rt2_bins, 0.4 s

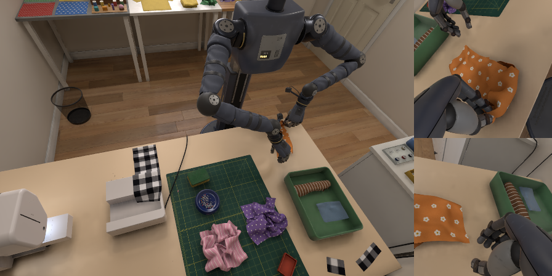R 467 -6 803, -13 -1 -99, 68 73 -10, 26, tips 15 26 125, 21 67 126, 4 67 125, -12 68 122, -28 70 109. L 282 156 796, -26 1 -97, -82 52 23, 0, tips 15 -38 125, 22 -52 126, 4 -52 126, -13 -47 122, -28 -49 109. Base. Camera 874 -573 1677, -54 23 -81, 28 96 8

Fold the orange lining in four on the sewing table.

0 118 143 127 127 119 74 187 128 128 128 128 128 128 128 128 128 128 128 128 128 128 128 128 128 128 128 128 128 255 128 128 128 128 128 128 128 128 128 128 128 128 128 128 128 128 128 128
